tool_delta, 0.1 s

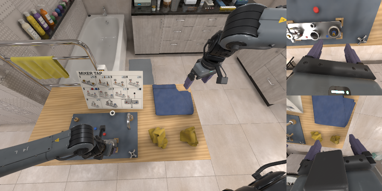R 255 430 310, 0 100 0, 94 0 35, 94. L -200 672 30, 0 100 0, 98 0 -20, 70. Base. Camera 1635, 0 87 49, 100 0 0

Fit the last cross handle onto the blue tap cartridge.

R500500500500500500500 L503559504500500511500 B500500500
